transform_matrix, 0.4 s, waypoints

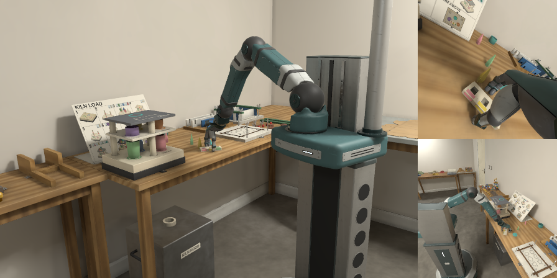R 66 -639 817, 10 -2 -99, -16 -99 0, 62, tips 15 8 125, 21 85 125, 4 86 125. Base. Camera 972 885 1326, -49 -83 -25, -86 51 -3
matrix: 0.982 -0.157 0.101 0.066 -0.156 -0.988 -0.020 -0.639 0.103 0.004 -0.995 0.817; gripper: 0.062; thumb: 0.015 0.008 0.125; index: 0.021 0.085 0.125; middle: 0.004 0.086 0.125
base: 0.000 0.000 0.000

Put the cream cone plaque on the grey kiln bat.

matrix: 0.982 -0.157 0.101 0.066 -0.156 -0.988 -0.021 -0.639 0.103 0.005 -0.995 0.817; gripper: 0.053; thumb: 0.015 0.012 0.125; index: 0.021 0.080 0.125; middle: 0.004 0.081 0.125
